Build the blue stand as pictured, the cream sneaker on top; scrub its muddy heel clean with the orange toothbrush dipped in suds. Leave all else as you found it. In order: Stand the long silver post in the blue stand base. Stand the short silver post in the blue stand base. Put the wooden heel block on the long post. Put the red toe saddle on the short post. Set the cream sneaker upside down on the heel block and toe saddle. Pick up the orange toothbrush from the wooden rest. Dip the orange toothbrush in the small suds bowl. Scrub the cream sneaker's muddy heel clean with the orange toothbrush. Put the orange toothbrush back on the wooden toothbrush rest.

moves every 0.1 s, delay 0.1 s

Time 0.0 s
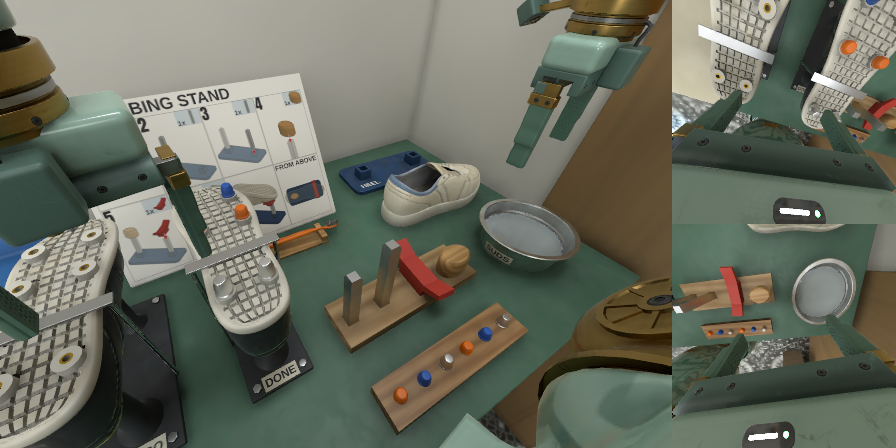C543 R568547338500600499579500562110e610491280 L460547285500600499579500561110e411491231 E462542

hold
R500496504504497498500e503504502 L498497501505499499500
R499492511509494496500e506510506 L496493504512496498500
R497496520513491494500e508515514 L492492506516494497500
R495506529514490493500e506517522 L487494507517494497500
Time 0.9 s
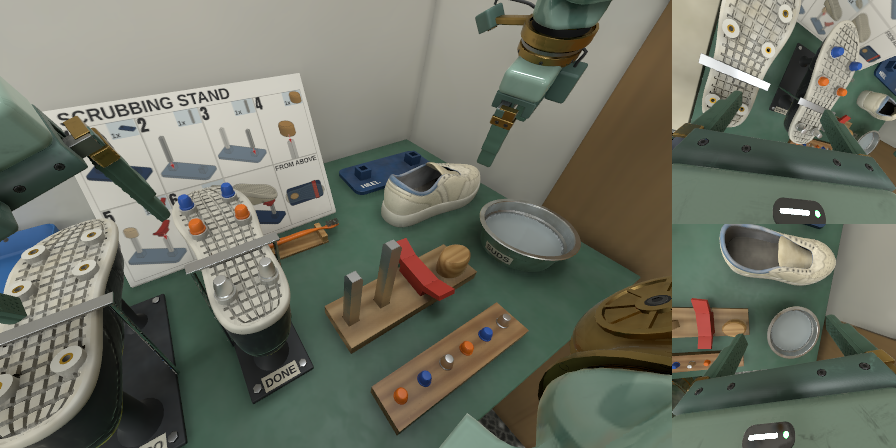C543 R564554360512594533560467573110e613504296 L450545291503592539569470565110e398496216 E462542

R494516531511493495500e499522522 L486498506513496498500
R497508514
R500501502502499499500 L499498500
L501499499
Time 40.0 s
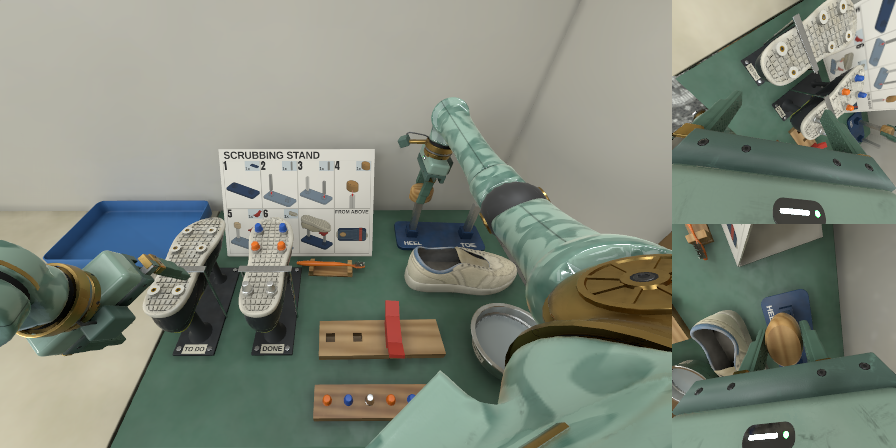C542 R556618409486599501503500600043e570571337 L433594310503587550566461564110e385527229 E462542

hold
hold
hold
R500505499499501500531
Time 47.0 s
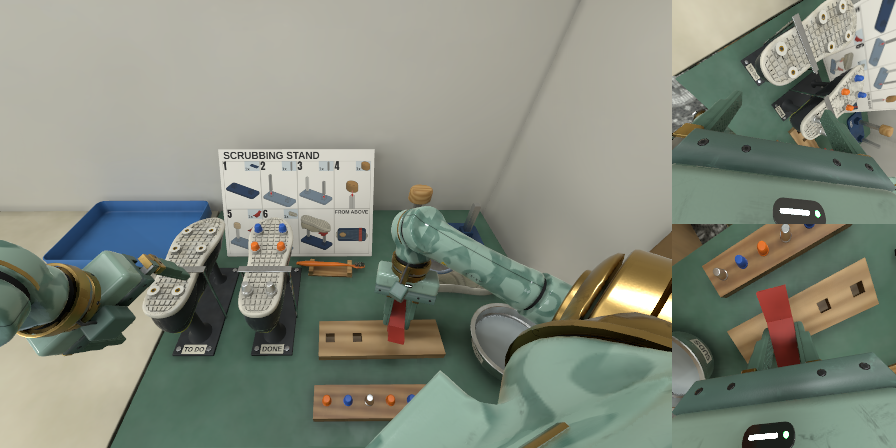C543 R531636325489596474403496526029e595595300 L433594310503587550566461564110e385527229 E462542

R504485517505518503500
R506486519505518503500
R507487521505518504500e503502492
R508488523504519504500e500505491
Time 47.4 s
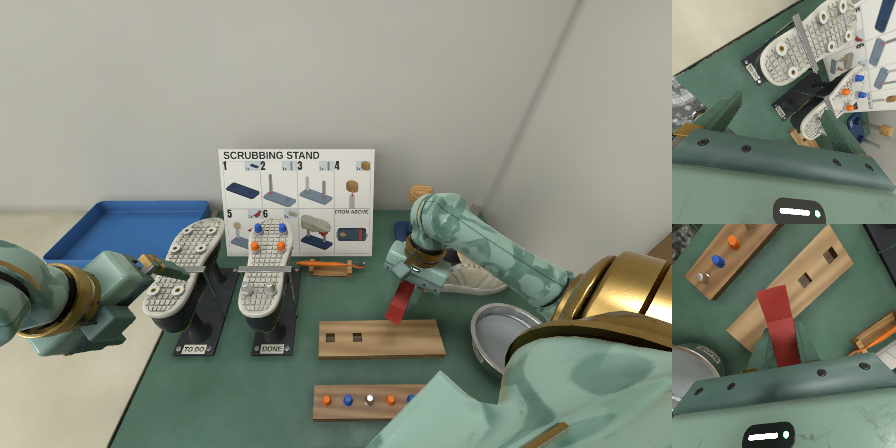C543 R533629334478597487416488553029e599594296 L433594310503587549566461564110e385527229 E462542

R509488525503519504500
R511488526503519504500
R512489527503518505500
R514489529503518505500
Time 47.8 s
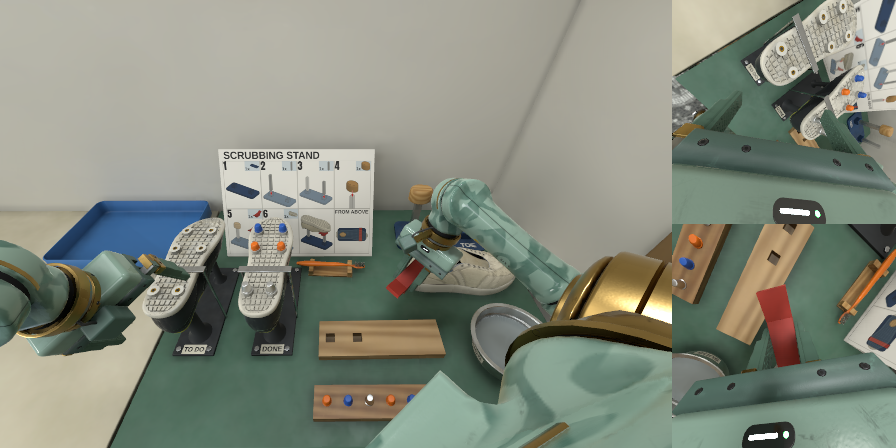C543 R537624345469595498435480573029e599595294 L433594310503587550566461564110e385527229 E462542

R515489529503519505500e496505498
R516490530502519505500e495506499
R517490530502519505500e495504502
R519489531501519505500e497501504
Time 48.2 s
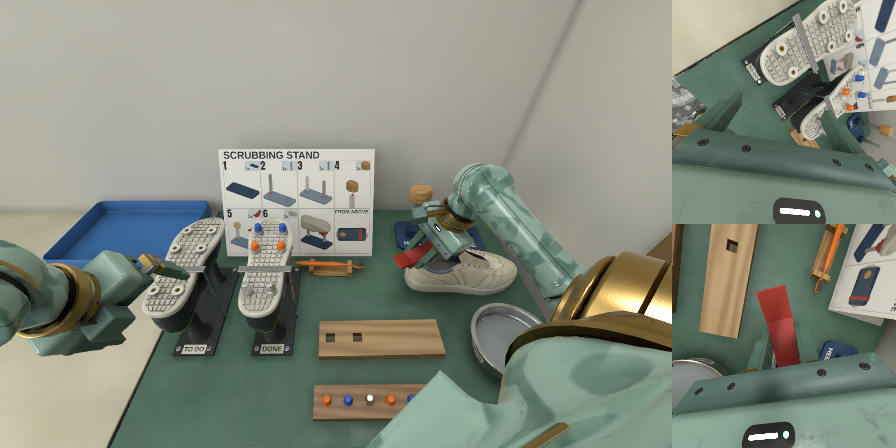C543 R543620357464593509456475586029e598596294 L433594310503587550566461564110e385527229 E462542

R520489530501519505500
R521490530501518505500
R522490530501518506500
R523490529500519506500e496499508
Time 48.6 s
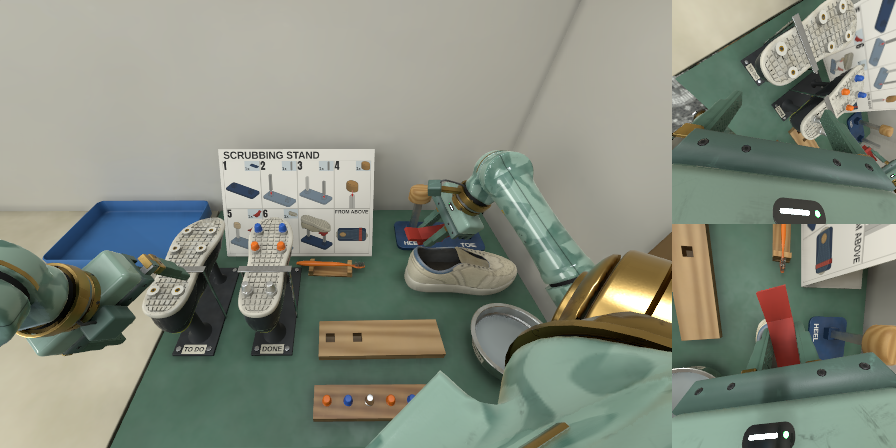C543 R553616371460589521487471595029e597595297 L433594310503587550566461564110e385527229 E462542

R524490528499519505500e496498509
R524490527499519505500e498496510
R524491526499519505500e499495510
R525491525499519505500e499495511
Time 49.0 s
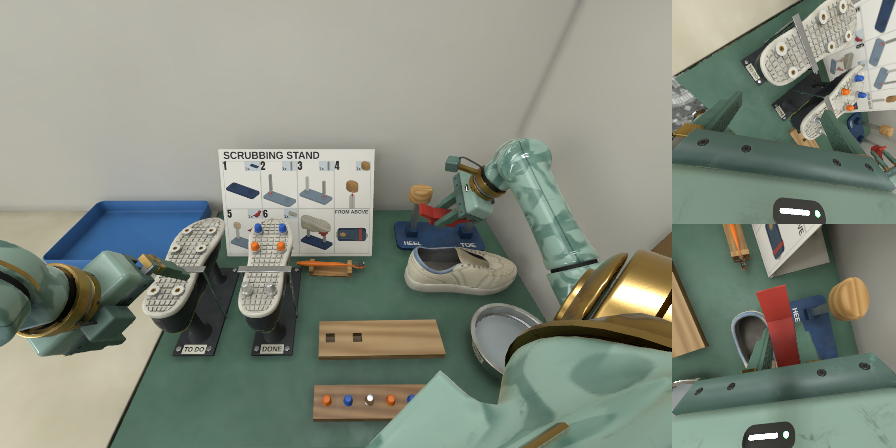C543 R563612383460586531516474595029e596594302 L433594310503587549566461564110e385527229 E462542

R526491525498519505500e499493512
R526492523498519504500
R525492522498519504500
R525492520497519504500
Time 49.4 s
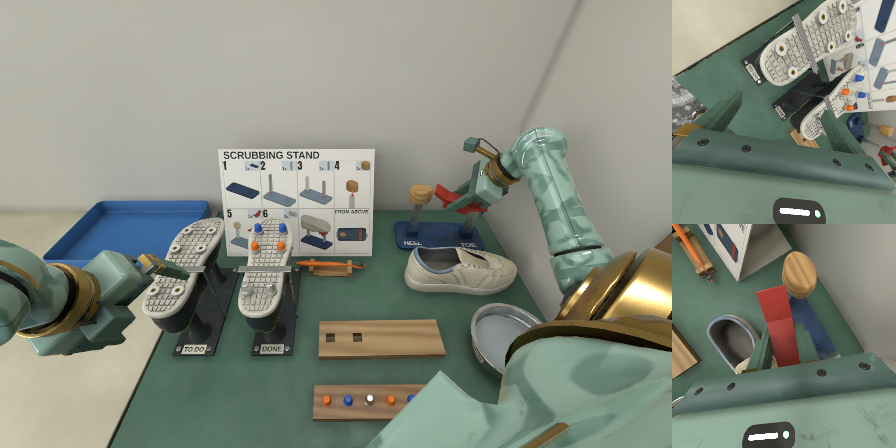C543 R574608394464585539543479588029e596590306 L433594310503587550566461564110e385527229 E462542

R525493519497519504500
R525494518497519504500
R525496516496519503500
R524497514496518503500e499492510
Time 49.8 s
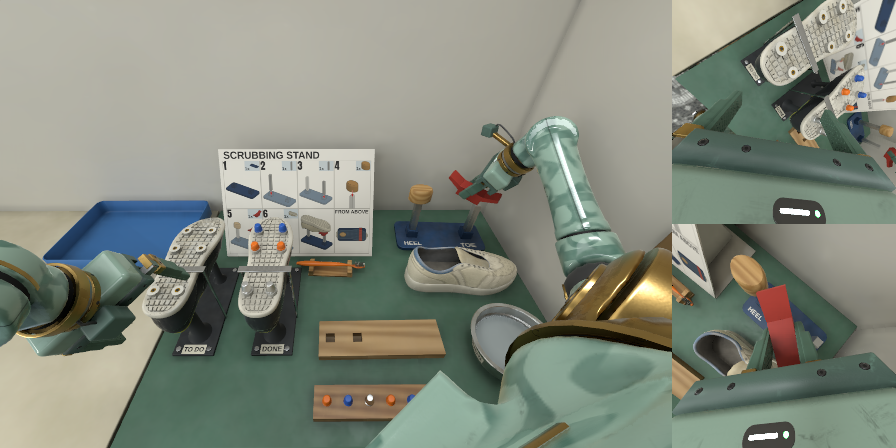C543 R584606402470585543567487573029e597585311 L433594310503587550566461564110e385527229 E462542

R522497513496519503500
R521499512496519503500
R521500510495519502500
R519502508495519502500
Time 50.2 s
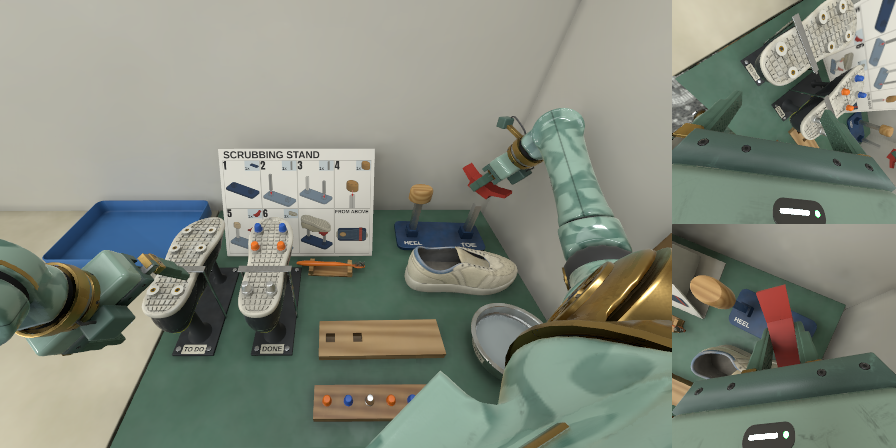C543 R593606407477587544583494555029e597582314 L433594310503587550566461564110e385527229 E462542

R517503507495519501500
R515506506495518501500
R514507505495518501500
R512509503494519500500
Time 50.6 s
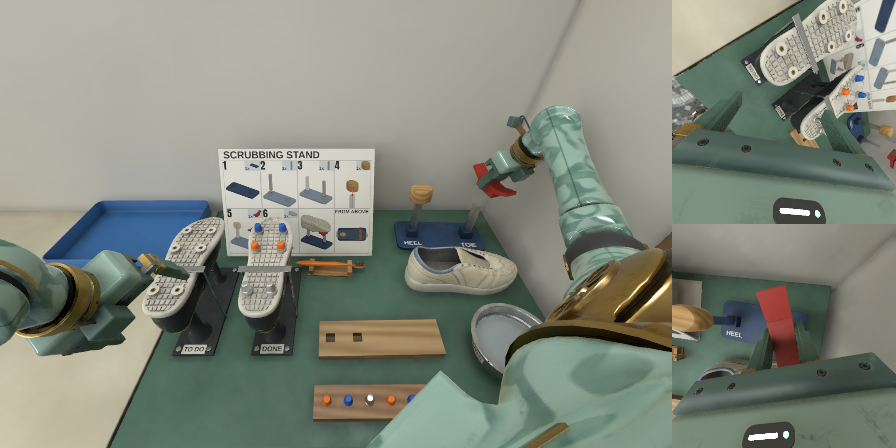C543 R600608410487590543595499531029e597578317 L433594310503587550566461564110e385527229 E462542

R510511501494519500500
R507514500494519500500
R505515499494517499500
R503509499497510499500
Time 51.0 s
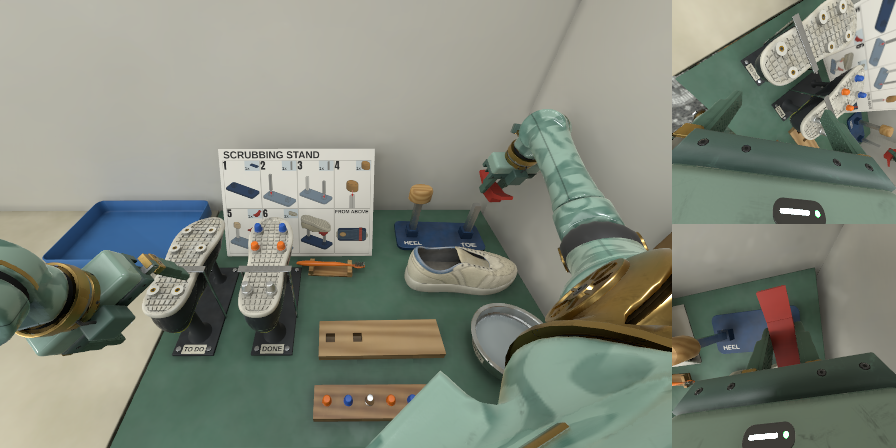C543 R604614411500593536600500500029e595576321 L433594310503587549566461564110e385527229 E462542

R501503499499504500500
hold
hold
R500499500
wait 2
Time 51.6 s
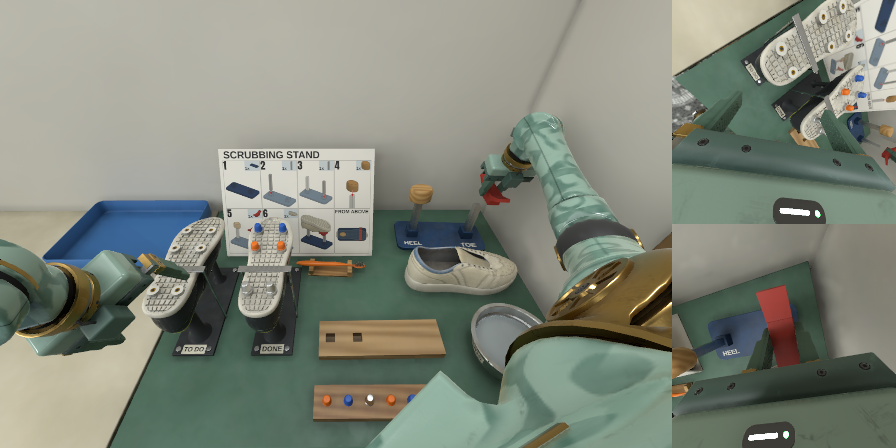C543 R604615411501594535600500497029e594576321 L433594310503587549566461564110e385527229 E462542

hold
R496501499
R492504499500500499500
R490506499
R491505500
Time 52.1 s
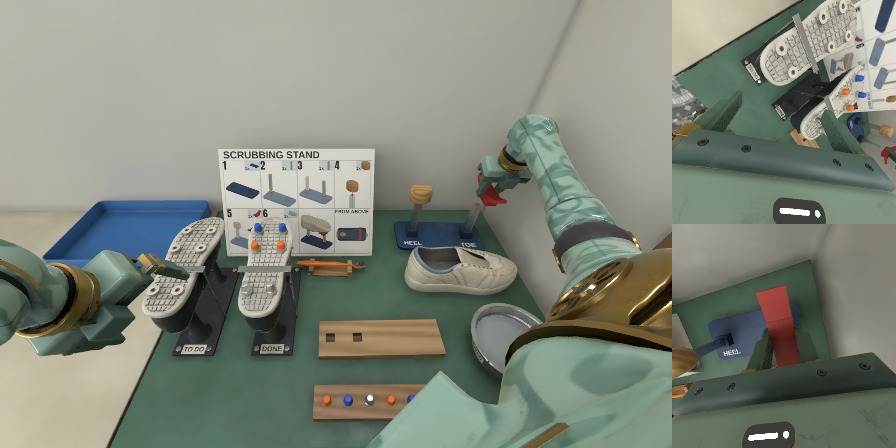C543 R602617411502594535600500497029e594577321 L433594310503587549566461564110e385527229 E462542

R491505500500501500500
R491505499
R494505499
R498506499
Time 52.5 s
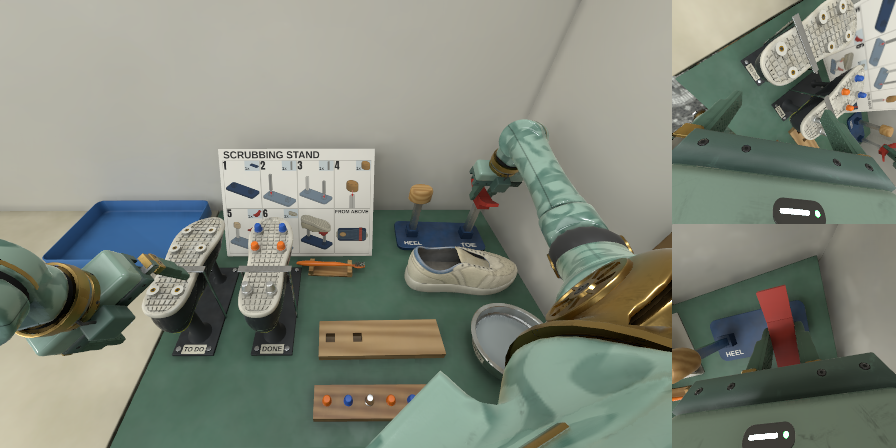C543 R598619411502594535600499496029e593579320 L433594310503587549566461564110e385527229 E462542

R500506500
R501507500
R501508500
R500511499
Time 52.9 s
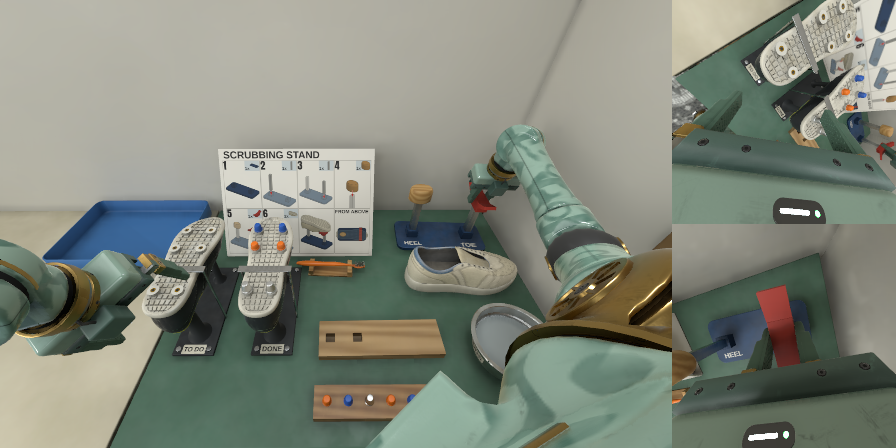C543 R598622411502594535600500496029e592580320 L433594310503587550566461564110e385527229 E462542

R500514499
R500515499
R500511499
R501508499499500499500
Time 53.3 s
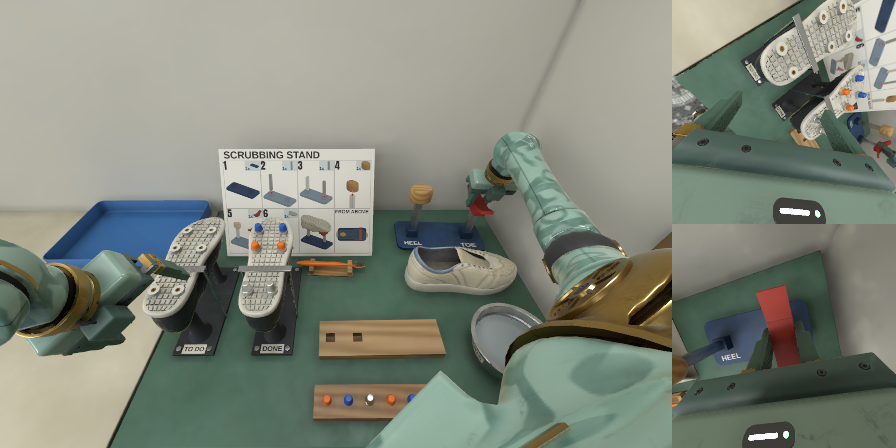C542 R598625411502593536600500496029e592581320 L433594310503587550566461564110e385527229 E462542

R501508499
hold
R501508499499500500531
R501504499
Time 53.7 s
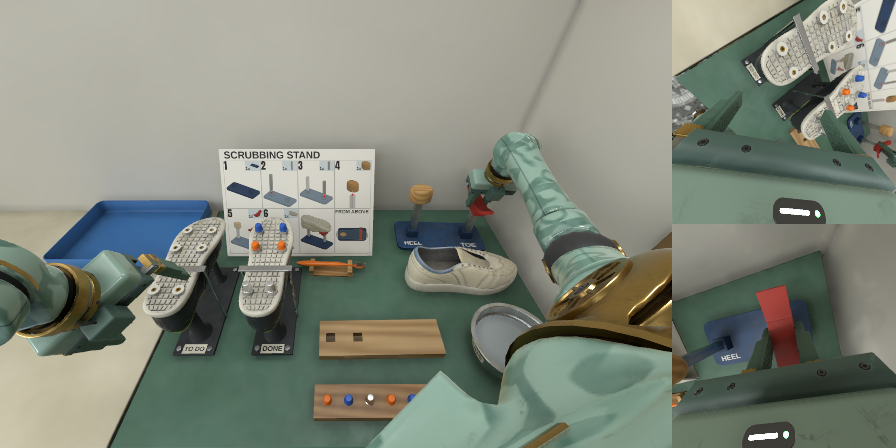C542 R598625411502594535600499496035e592581320 L433594310503587550566461564110e385527229 E462542

R501500499
R500493500
R500494498
R500488496e500501499
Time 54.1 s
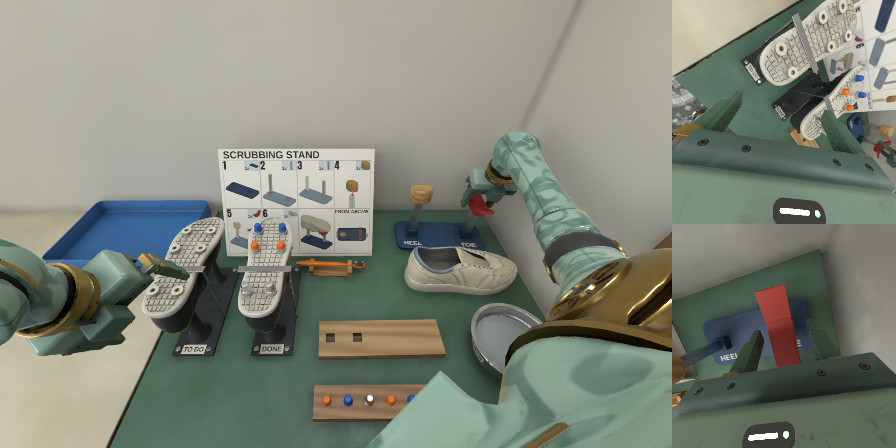C543 R598625411502594535600499496060e592581320 L433594310503587549566461564110e385527229 E462542

R500480493
R499476491
R500476491499501500540
R500481493498507501540
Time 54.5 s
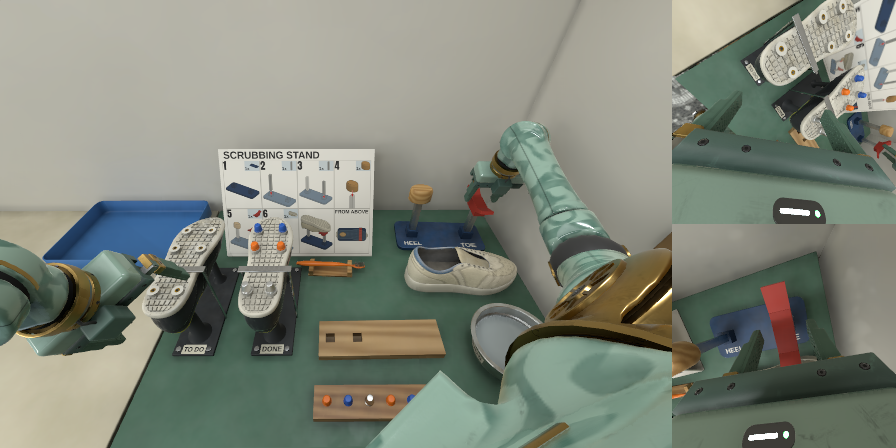C543 R598616408502594535600499495072e594581318 L433594310503587549566461564110e385527229 E462542

R500488494497514502538
R499494494497518502500
R498497493497519502500
R498500491497518503500
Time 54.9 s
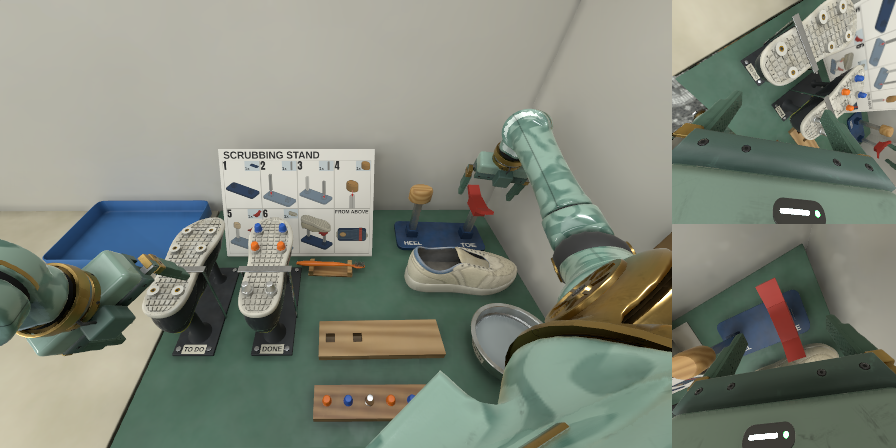C543 R598613405507595530597501475110e594580319 L433594310503587549566461564110e385527229 E462542

R498502489497518504500
R497504487496518505500
R497505485496517505500
R497505483497517505500
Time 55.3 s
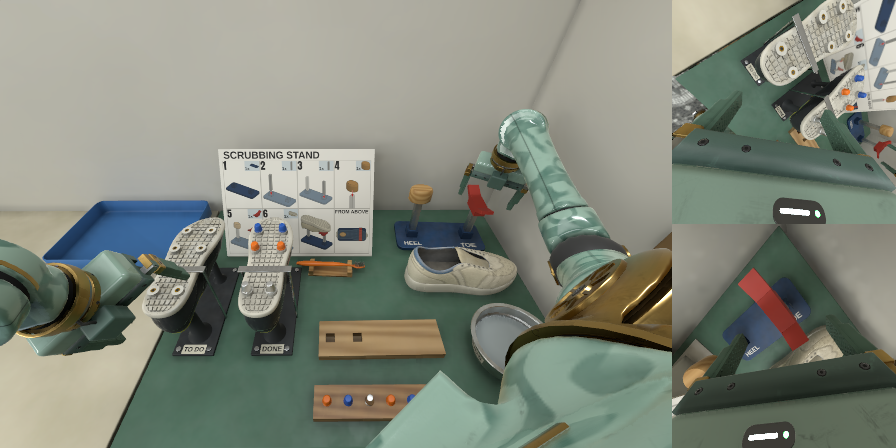C543 R597614400508597523585506448110e593582318 L433594310503587549566461564110e385527229 E462542

R497505481497517505500
R497506480496517506500
R497506479496518506500
R497506477496517506500
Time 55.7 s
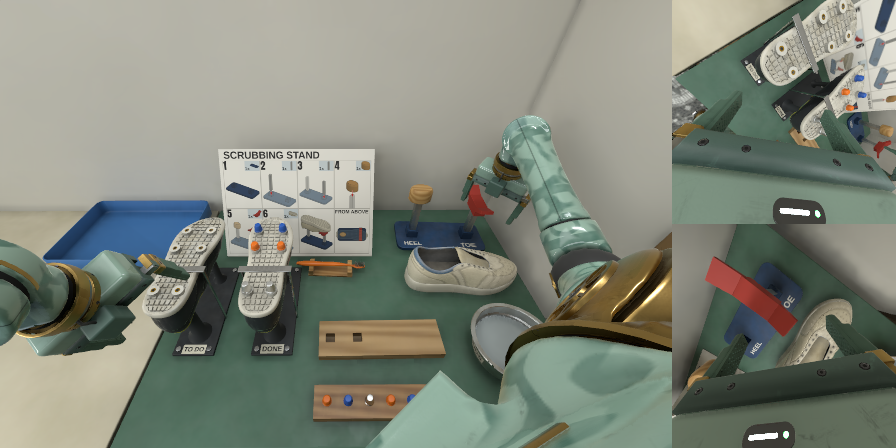C543 R595617391505598517568509427110e594586314 L433594310503587549566461564110e385527229 E462542

R497506476496517506500
R498505476496517507500e504509486
R498505476496517507500
R497504477496516507500e513500483
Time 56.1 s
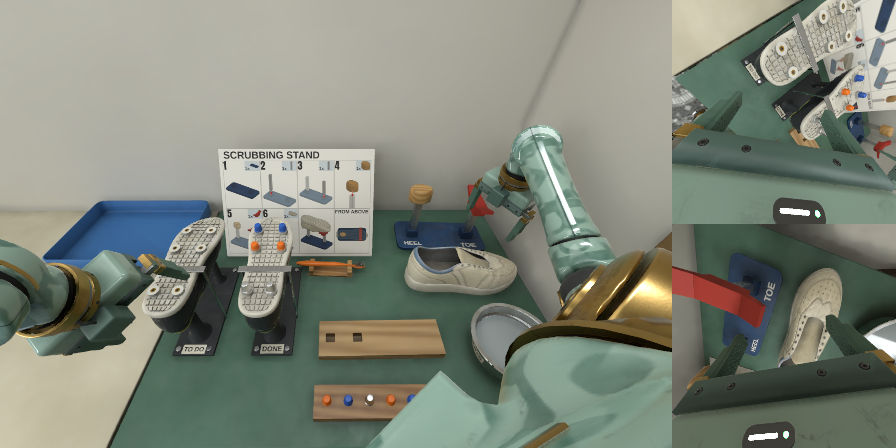C543 R594619381498599511547510412110e596589307 L433594310503587549566461564110e385527229 E462542

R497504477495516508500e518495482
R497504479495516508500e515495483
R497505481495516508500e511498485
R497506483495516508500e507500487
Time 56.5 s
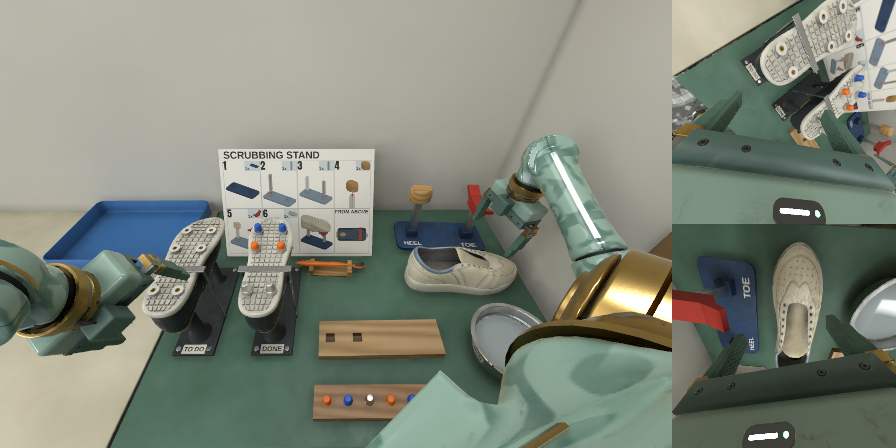C543 R593621372489599506523508403110e602588300 L433594310503587550566461564110e385527229 E462542

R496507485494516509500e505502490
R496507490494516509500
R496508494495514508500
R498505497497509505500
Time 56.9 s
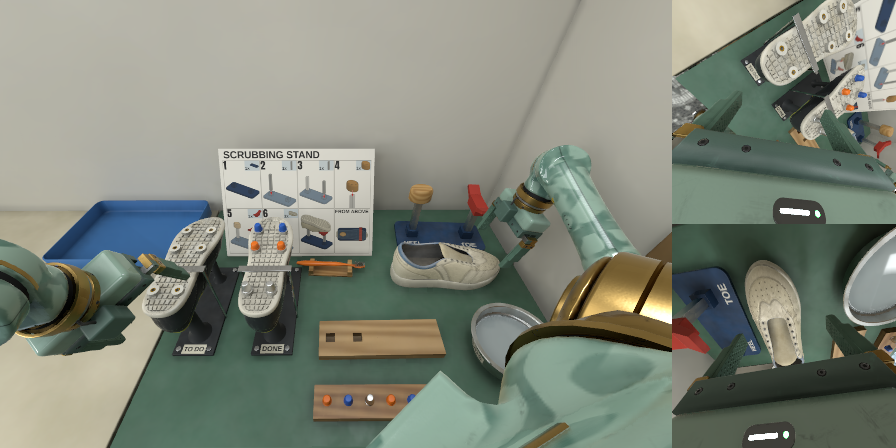C543 R591624367478597502500502400110e604589297 L433594310503587549566461564110e385527229 E462542

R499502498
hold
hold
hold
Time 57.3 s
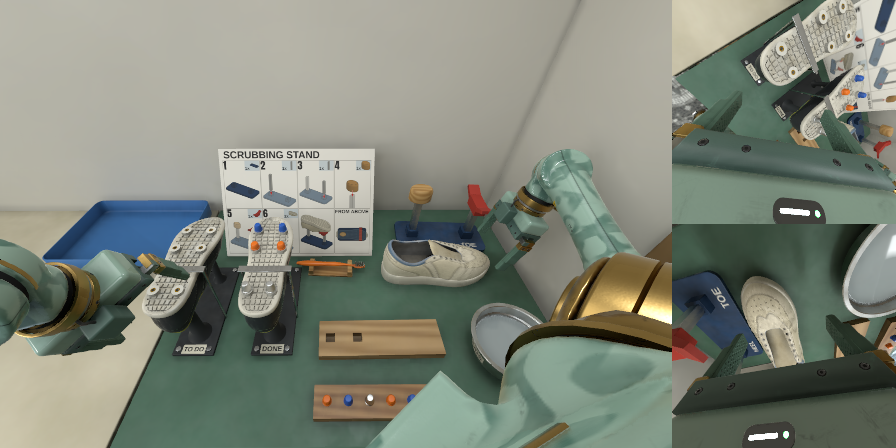C543 R591625367476597501497500400110e604589296 L433594310503587550566461564110e385527229 E462542

hold
hold
R486499510503499498500
R471499520505499497500e486506514
R463500520501497499500e486501521
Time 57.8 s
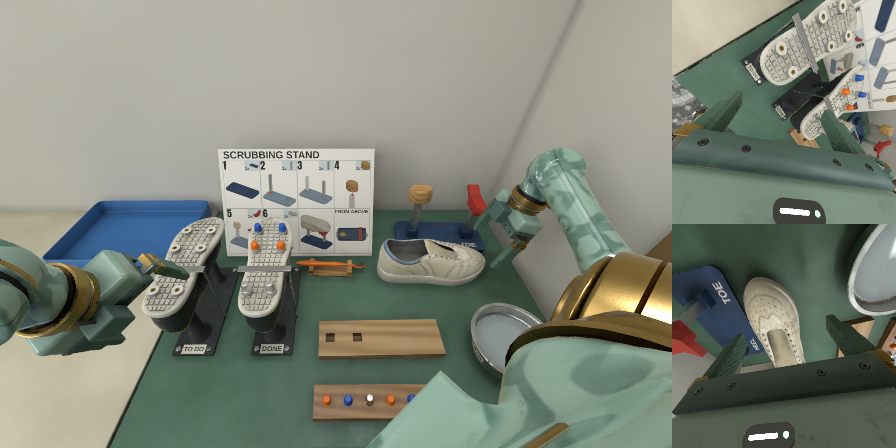C543 R585625371478597504498504400110e601590299 L433594310503587550567461564110e385527229 E462542

R464501514496495502500e490494523
R478500507496496503500
hold
hold
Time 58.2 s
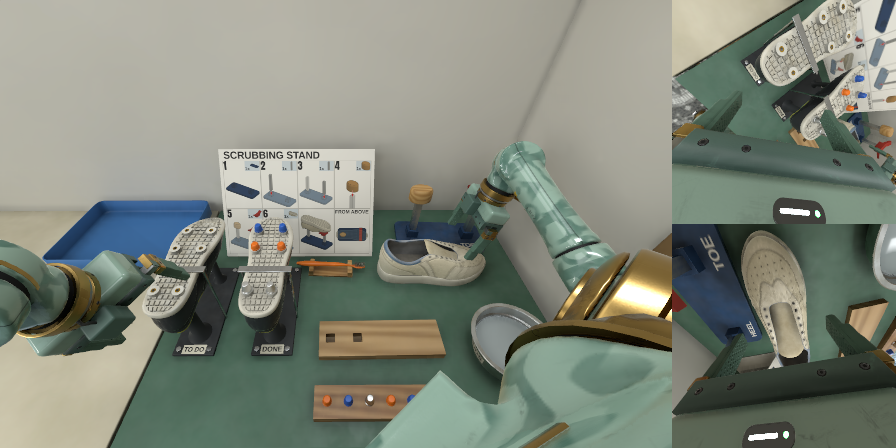C543 R575625375476597499503500400110e599588306 L433594310503587549567461564110e385527229 E462542

hold
hold
hold
hold
R495513500
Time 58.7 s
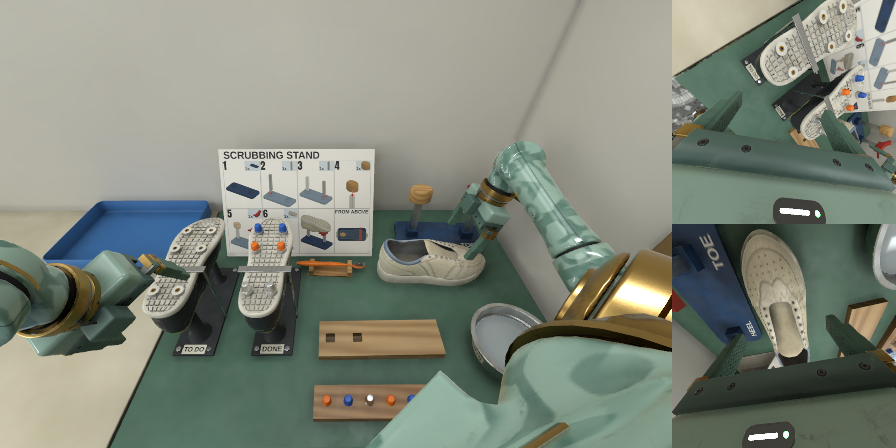C543 R575625375475597499503500400110e599588306 L433594310503587549566461564110e385527229 E462542

R490527500
R489533501500500499500e481520498
R490532501e480519498
R490532500e481517497
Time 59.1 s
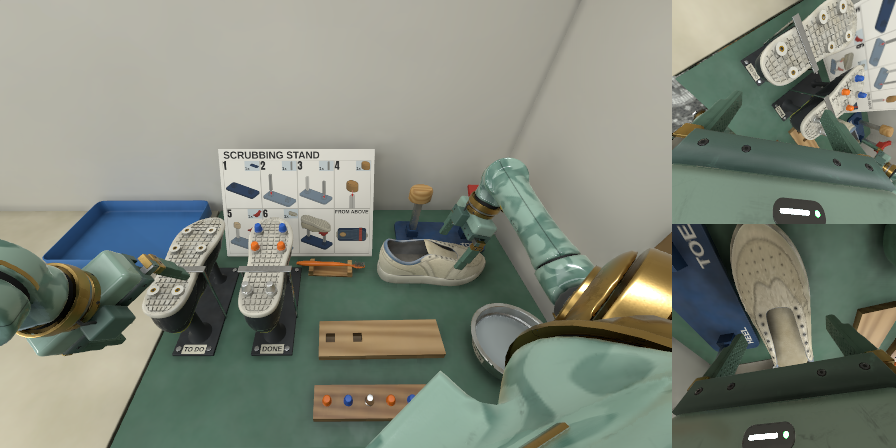C543 R571638375476597499503500400110e592595305 L433594310503587549566461564110e385527229 E462542

R491533499e483515496
R492533499e484513496
R492530499e486511497
R495519499
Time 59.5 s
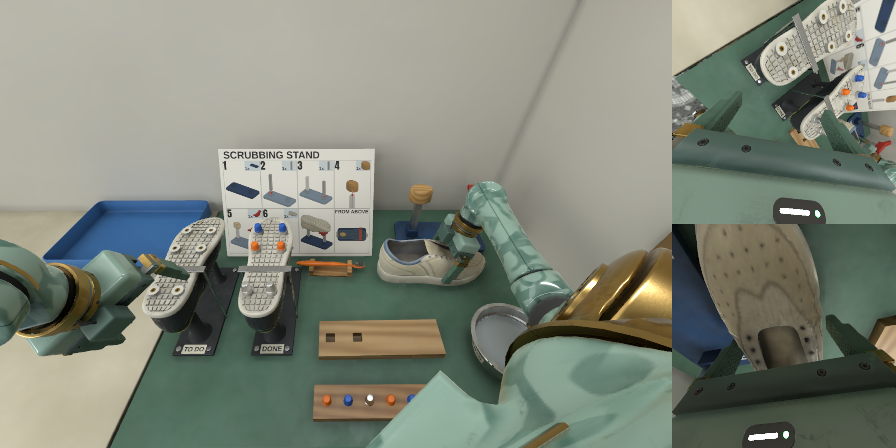C543 R568651375476597499503500400110e585601304 L433594310503587550566461564110e385527229 E462542

hold
hold
hold
hold
R500500500500500500460
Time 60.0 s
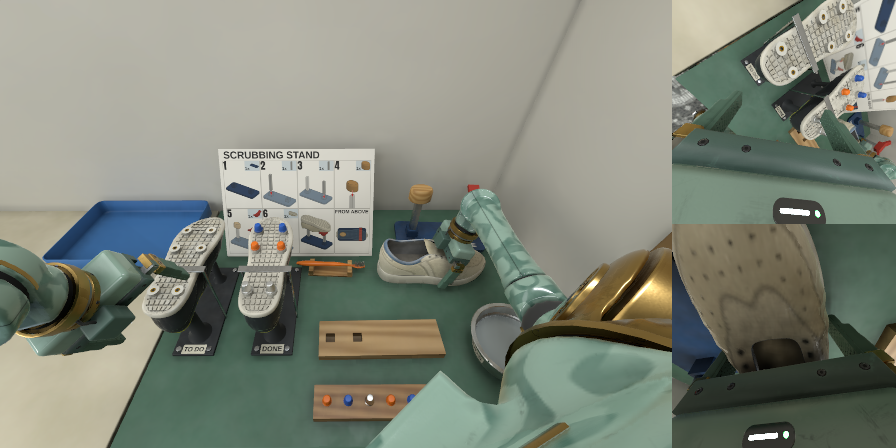C543 R567653375476597500503500400110e584601303 L433594310503587550566461564110e385527229 E462542

R500500500500500500460
R500499499500500500460
R500499499500500500490
R500499500500500500490
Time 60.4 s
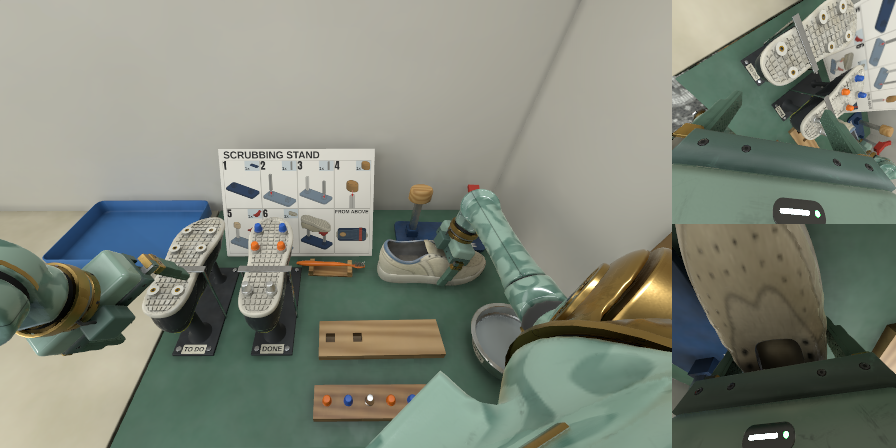C543 R567653375476597499503500400092e584601303 L433594310503587549566461564110e385527229 E462542

R500499500500500500490
R500491500500500500490
R500477500500500500490
R501466501
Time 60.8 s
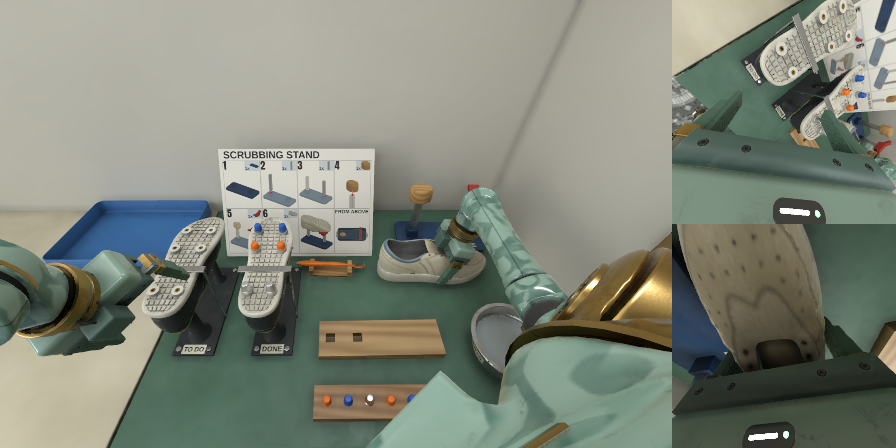C543 R567649375476597499503500400090e585600303 L433594310503587549566461564110e385527229 E462542

R501461500
R501468500
R500484500
Re498501500
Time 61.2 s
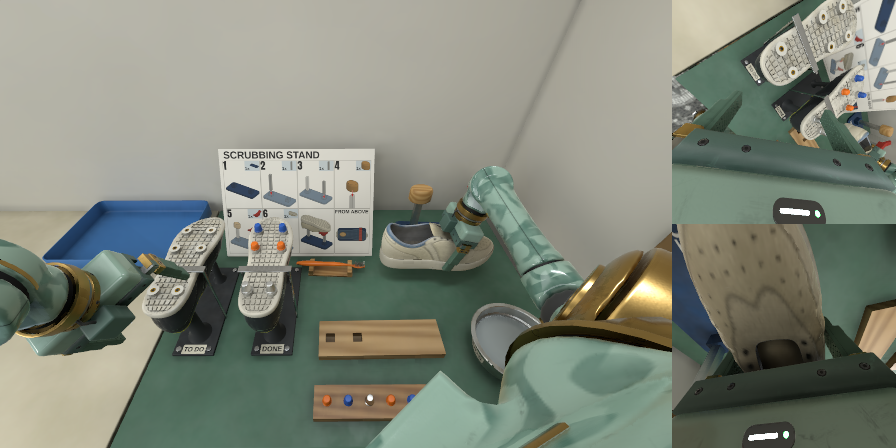C543 R567638375477597499503500400090e590596305 L433594310503587549566461564110e385527229 E462542

hold
hold
hold
R497482499504496505500 L502496499501499492500
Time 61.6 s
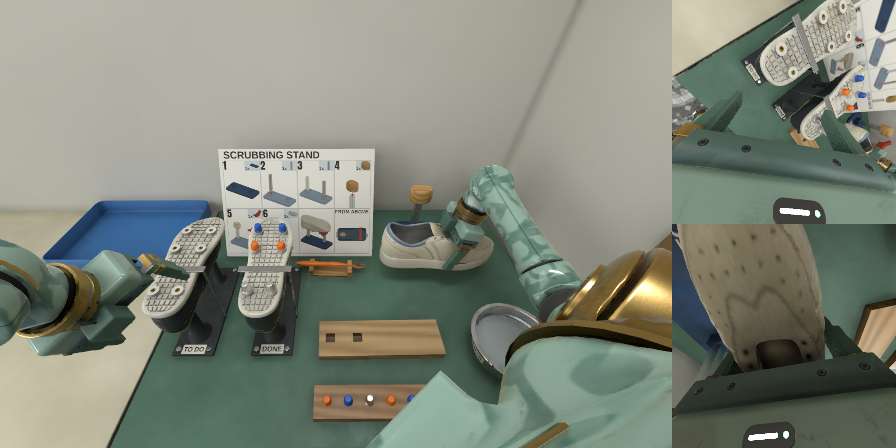C543 R567638375476597499503500400090e589597305 L433594310503587549566461564110e385527229 E462542

R493467498508493510500 L504492499502499484500
R489461494509491513500 L505488498502499481500
R484464491509491513500e506502490 L506485497503499481500
R478468488509490513500e501506489 L507483498503499481500
